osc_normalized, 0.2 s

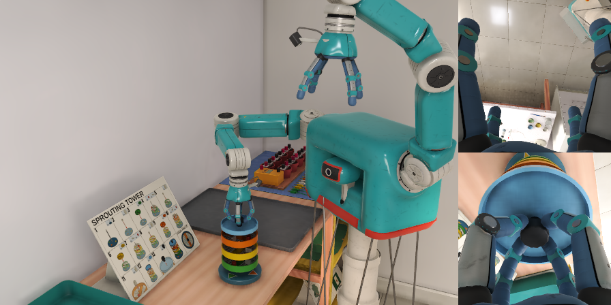R 394 -149 208, -1 -1 -100, 48 88 -1, 23, tips 0 -18 123, 18 0 123, 0 18 123, -18 0 122. L 394 335 715, 9 0 -100, 0 -100 0, 126, tips 0 73 123, 73 0 123, 0 -73 123, -73 0 123. Base. Camera 974 1163 916, -37 -88 -31, -92 39 -2

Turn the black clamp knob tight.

[0.002, 0.005, -0.001, -0.003, -0.012, -0.647, 0.87, 0.000, 0.000, 0.000, 0.000, 0.000, 0.000, 0.000, 0.000, 0.000, 0.000, 0.000, 0.000, 0.000, 0.000, 0.000, 0.000, 0.000, 0.000, -1.00, 0.000, 0.000, 0.000, 0.000, 0.000, 0.000, 0.000, 0.000, 0.000, 0.000, 0.000, 0.000, 0.000, 0.000, 0.000]
